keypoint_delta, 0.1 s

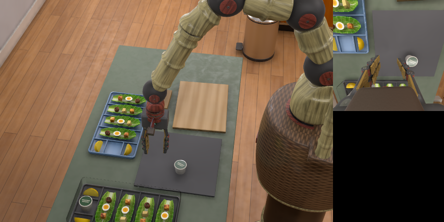R -49 1356 1235, -1 100 0, 99 1 -13, 56. Base. Camera 2316, 0 69 73, 100 1 0

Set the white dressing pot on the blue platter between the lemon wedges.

R557501477503500500503498503 B500500500
